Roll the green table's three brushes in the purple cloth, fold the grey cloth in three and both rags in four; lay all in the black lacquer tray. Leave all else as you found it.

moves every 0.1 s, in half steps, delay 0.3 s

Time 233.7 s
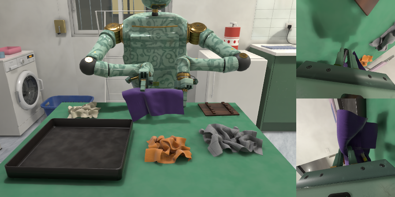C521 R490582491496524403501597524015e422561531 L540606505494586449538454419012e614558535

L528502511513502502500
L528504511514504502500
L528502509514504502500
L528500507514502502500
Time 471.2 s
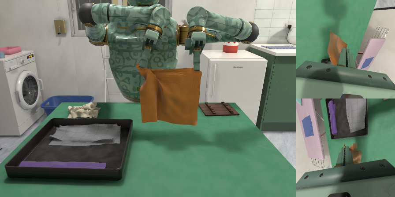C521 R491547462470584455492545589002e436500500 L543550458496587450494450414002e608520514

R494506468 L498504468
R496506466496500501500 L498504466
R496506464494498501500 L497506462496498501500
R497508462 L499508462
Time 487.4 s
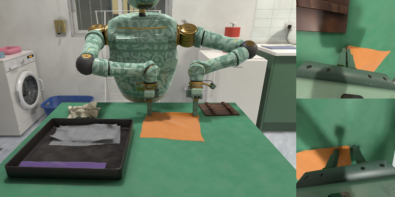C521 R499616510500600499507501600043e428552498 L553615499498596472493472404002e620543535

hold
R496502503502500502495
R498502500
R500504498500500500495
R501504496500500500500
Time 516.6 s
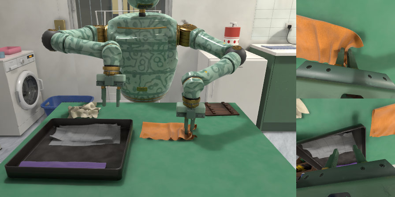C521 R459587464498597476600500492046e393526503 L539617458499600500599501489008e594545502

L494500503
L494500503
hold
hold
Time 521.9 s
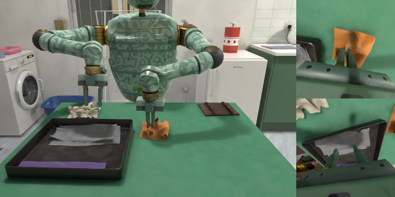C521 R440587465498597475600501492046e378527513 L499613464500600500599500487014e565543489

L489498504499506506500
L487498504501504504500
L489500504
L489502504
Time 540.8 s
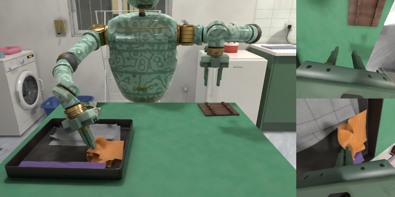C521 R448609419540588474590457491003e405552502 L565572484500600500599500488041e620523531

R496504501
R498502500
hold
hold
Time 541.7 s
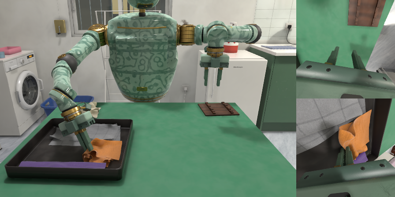C521 R445612419540588475590456492013e404553503 L565572484500600500599500488041e620523531

R502496502
R494496501500502502500
R486496500501500504500
R478496502501500506500
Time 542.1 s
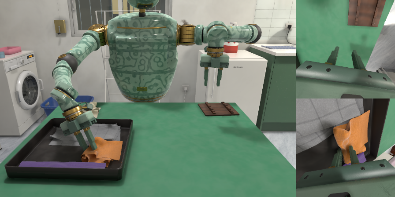C521 R446611419540588474590456492022e405553503 L565572484500600500599500488041e620523531

R472496503501500508500
R470496503499500508500
R470494503500500510503
R472486505501500516500
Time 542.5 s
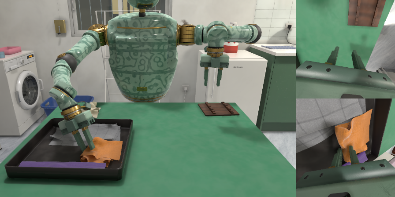C521 R444611419538589474591459491022e404552503 L565572484500600500599500488041e620523531

R476476504501502520503
R480466503500502522500
R487460504500502524503e494462491
R497454509501502520500
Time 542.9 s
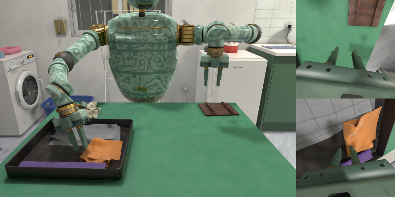C521 R437609420530592475594467491025e401550503 L565572484500600500599500488041e620523531

R506448511503502518503
R513442516503502516500
R520438519500502514503
R520440521500500512500
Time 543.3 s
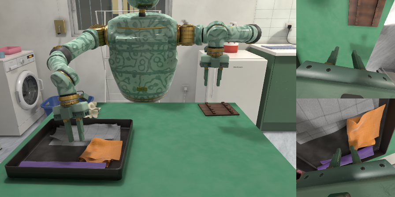C521 R435601421514596474598483490029e399542502 L565572484500600500599500488041e620523531

R520442521502500510503
R517452517501500508500
R513464514501500506500
R508482509
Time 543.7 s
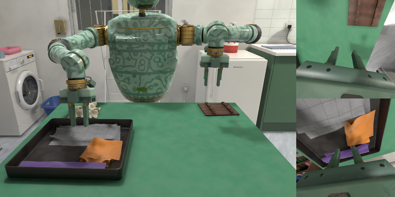C521 R438588425503597475599494488035e399535501 L565572484500600500599500488041e620523531

hold
hold
R500498500
B499500500
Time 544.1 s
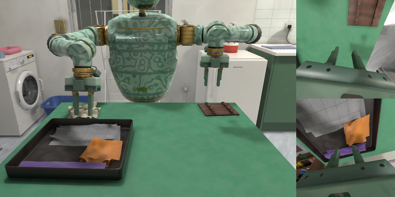C521 R441580428498597475599499488038e399530500 L565572484500600500599500488041e620523531

B491500500
B477500500
B467500500
B466500500
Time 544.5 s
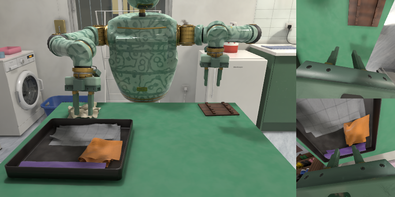C521 R441580428498597476599499488038e400530500 L565572484500600500599500488041e620523531

B476500500
B490500498
B497500487
B498500471
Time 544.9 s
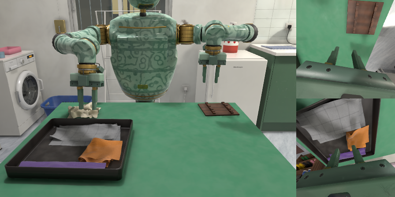C521 R442579441499597475599499488038e400530512 L566572497500600499599500488041e620523543

B496500456
L499496504500500500500 B495500445
B494500437
B494501434
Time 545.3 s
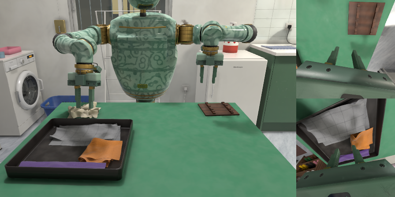C521 R435580445497597476599499484038e397530519 L562573495500600500599500483041e618523540

B495501435
L500498502 B495500442
B496500454
B497500468
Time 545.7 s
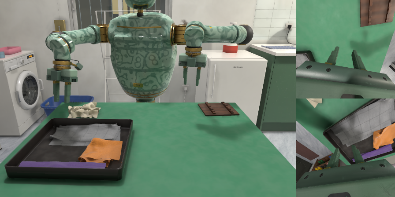C521 R407580461493597477594499466038e383530541 L541573487500600500594500465041e605523521

B498500484
hold
hold
hold
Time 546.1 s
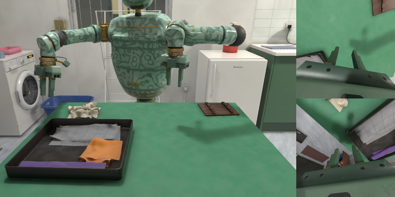C521 R388580476490597478588498453038e375530559 L524572483500600500588500452041e592523507

hold
hold
hold
R502500510502492500500 L487502508500504500500
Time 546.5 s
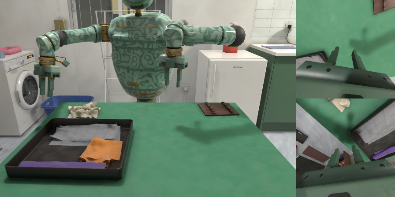C521 R387580477490597478588498452038e375530560 L523572483500600500588500452041e591523506

R501500518502484502500 L470506515500510500500
R500500524504480501500 L459508519500514500500
R501500528504478501500 L455508522500516500500
R503500530506474501500 L452508525500516500500
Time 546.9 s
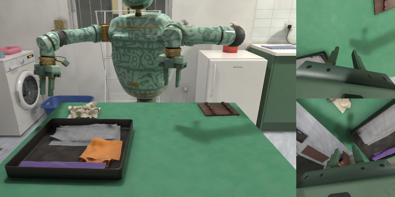C521 R387580478490597478590499456038e375530560 L521573484500600500587500450041e590523506

R504500532506472501500 L450510525500518500500
R504502534506470501500 L444512528500520500500
R502502536506470501500 L440512531500520502500
R502500536506468501500 L438512529500520502500
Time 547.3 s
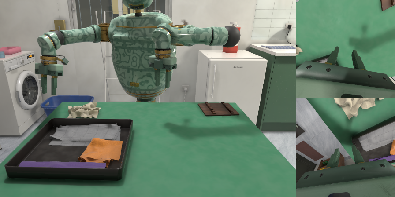C521 R388580484493598480596502473038e371531564 L511575489500600500580500440041e583523500

R504500536508466501500 L438512531500520500500
R503502538509466503500 L438512531500522500500
R503502538507466503500 L438512531500522502500
R505502538506466501500 L438512531500522502500
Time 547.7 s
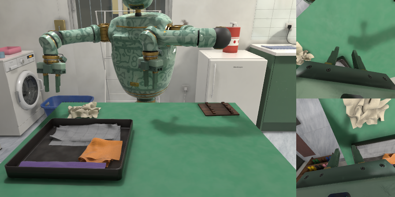C521 R388581492496598483600504497038e367531569 L498578495500600500570500428041e571523493

R504502536506466501500 L440514529500522500500
R504502536506466501500 L442514528500520500500
R504502534506468501500 L446514528500518502500
R504502532506468501500 L450514527500520502500
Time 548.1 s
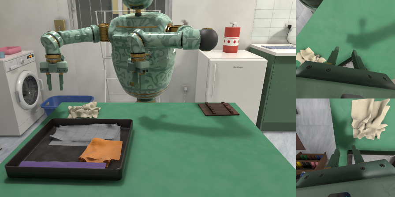C521 R389581500498599487597505524038e364532574 L484581501500600500556500417041e557524488

R503502530506468501500 L452512525498520502500
R505504528504470501500 L455512522498518502500
R505504528504468501500 L457512522500518500500
R507506527504466501500 L459512523500518500500
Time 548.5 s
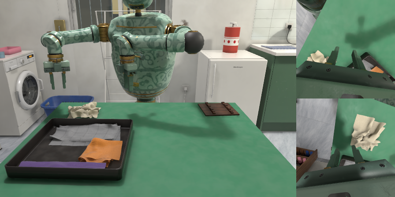C521 R390582507499600491588505548038e361533578 L472584507501600500543500410041e542527486

R506508525504466501500 L461512521500518502500e456522506
R507510527504464501500 L461512521500520502500e460522505
R509512529502462502500 L461512523500520500500e455518508
R509514527502462500500 L461510523500520500500
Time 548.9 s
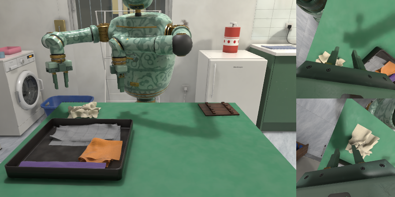C521 R391584513500600493573504568038e360535581 L463587512501600500530500405041e531529486

R509514527504462499500 L461510521500520502500
R511516527504464501500 L463512521498518502500
R510516525504466501500 L463512519498518500500
R508516523502468502500 L465512518500518500500
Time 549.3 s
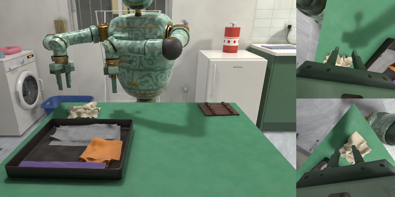C521 R393586519501600495550504586038e358537585 L454590517501600500515500401041e521533488

R510518523502468500500 L467514518500516502500
R512520520502470500500 L469514518500514502500
R511522518502474500500 L470514515500512500500
R511520514502480500500 L472516513500510500500
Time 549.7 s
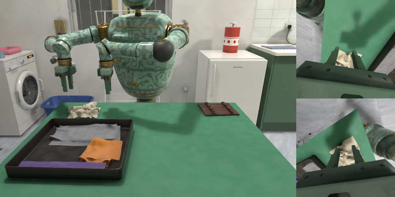C521 R395590524500600498526502596038e358540587 L446593521501600500501500400041e512536491

R511522514502484502500 L474518513500510502500
R510522510502488502500 L475518510
R510524508500492500500 L477520508498504500500e480524516
R511528506 L479526506498502500500
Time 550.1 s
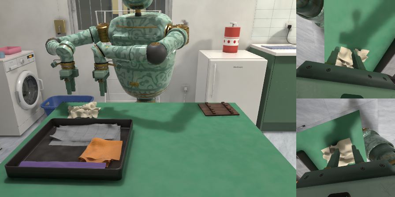C521 R397595528500600499508501600038e358544589 L439597524501600500492500400041e505540494

R511532504 L481532505
R511532502 L485534505
R509528503 L489530504
R504516501 L492516503
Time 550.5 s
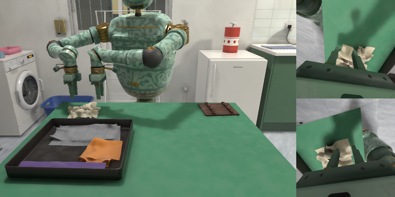C521 R399601529500600500503500600038e358547589 L434602525500600500490500401041e501545498

hold
hold
hold
R496512503500498500500 L498512500
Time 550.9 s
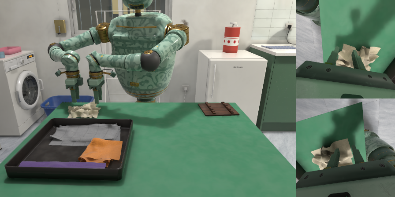C521 R400607529500600500503500600038e360551589 L432607526500600500490500401041e498549500

R494526503500496500500 L494526501
R494532503500496500500 L492532501
R494530503500496500500 L492530499
R496522503 L496522501
R500514500 L500514502
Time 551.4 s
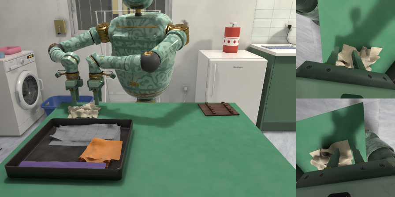C521 R400609530500600500502500600038e360552590 L431610526500600500490500401041e498551501

R502510500 L500510500
R500508502 L500508500
R500506502 L500506502
R500504500 L500504502
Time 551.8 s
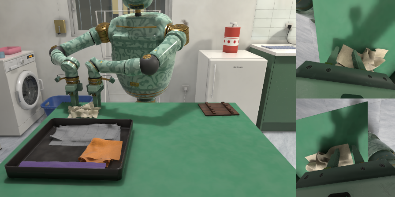C521 R399615530500600500500500600038e361555591 L430616526500600500490500401041e498554503

R500504500
L500502500
hold
hold
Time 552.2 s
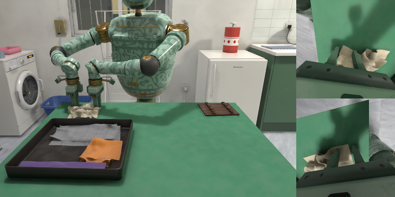C521 R399616530500600500500500600038e361556591 L430617526500600500490500401041e498555503

R500504500502500500496 L500502500502500500493
R500504498502500500491 L502502498502500500488
R500504498 L501502496
R500504498500500500496 L501502496500500500495
R501504496 L501502494
R501504496502500500495 L499502494500500500495
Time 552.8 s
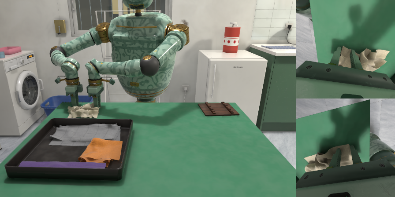C521 R399616529500600500500500600029e361556591 L430617525500600500490500401029e498555503

R501504492 L499502492
R501504494502500500496 L501502494500500500496
R501504492 L501502492
R501502494500500500496 L501502492500500500495
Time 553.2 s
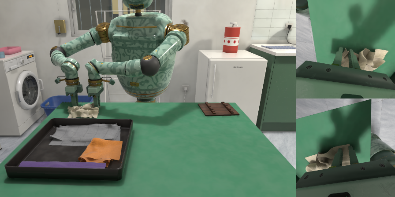C521 R399616528500600500500500600019e361556590 L430617524500600500490500401019e498555503

R501502492 L500502490
R501502494500500500497 L501502492500500498497
R501502494 L501502492
R501502496 L499502494500500500500
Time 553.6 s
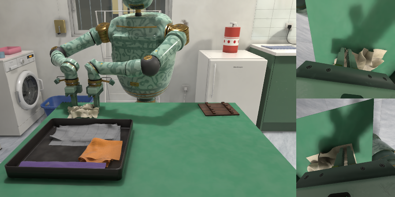C521 R399616527500600500500500600009e362556589 L430617523499600500490500401009e498555503

R501502494 L499502494
L501502494
R499502496 L501502494
R499502496
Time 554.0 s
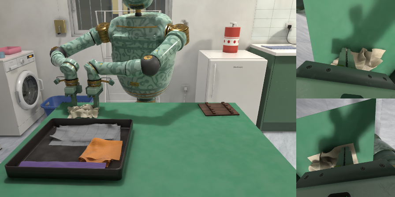C521 R399616526500600500500500600002e362556588 L429617522500600500490500401002e498555503

hold
hold
hold
R500492498496496501500
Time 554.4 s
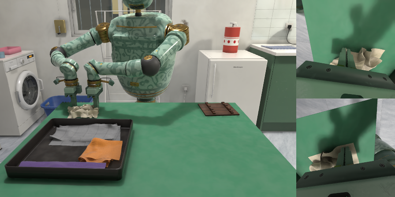C521 R399616525500600500500500600002e362556588 L429617522500600500490500401002e498555502

R500484498492492501514
R500486502
R501494508498498498526
R502498512
R501500516500500500539
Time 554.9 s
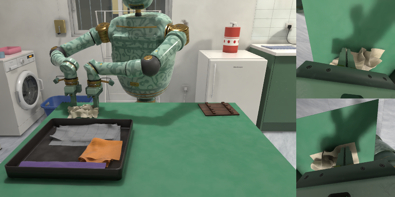C521 R399614525500600497497503600002e362556588 L429617521500600500490500401002e499555502

R500500514
R500500510
R501502506
R500504502
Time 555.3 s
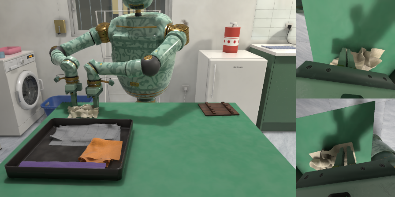C521 R399614527500600496496504600025e361555591 L429617521500600500490500401002e499555502

R500508500
R500510500
R500510500
R500508500500500500496
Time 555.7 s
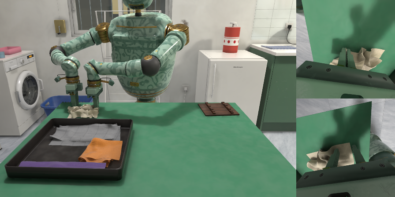C521 R399614529500600496496504600041e360555592 L429617521500600500490500401002e499555502

hold
R502502498502500500496
R501502496
R501502496500500500496
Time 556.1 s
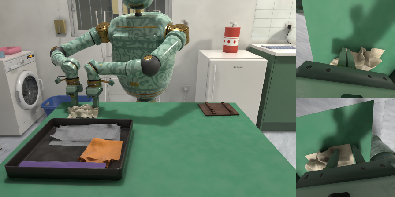C521 R399616528500600496496504600038e361556592 L429617521500600500490500401002e498555502

R501502494
R501502496500500500497
R501502494
hold
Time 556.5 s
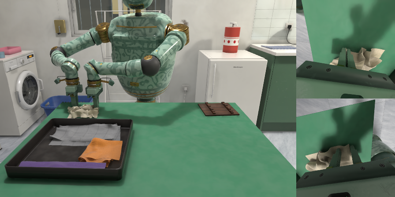C521 R399616528500600496496504600029e361556591 L429617521500600500490500401002e498555502

hold
hold
hold
R501502496500500500496
